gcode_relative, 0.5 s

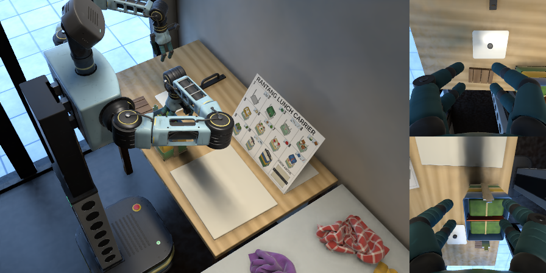R 337 -59 1037, 0 1 -100, -100 -1 0, 72, tips 19 -44 131, 19 44 131, -19 44 131, -19 -44 131. L 460 282 1064, 0 1 -100, 2 -100 -1, 40, tips 19 28 131, 19 -28 131, -19 -28 131, -19 28 131. Base. Camera -182 -1055 2312, 34 53 -78, 84 -54 0

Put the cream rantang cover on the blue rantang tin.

T1 G91 G1 X32.6 Y-79.4 Z83.3 A0.0 B0.0 C0.0 S72.1
T2 G91 G1 X-6.2 Y-28.1 Z-111.7 A-0.1 B-0.1 C0.5 S39.8
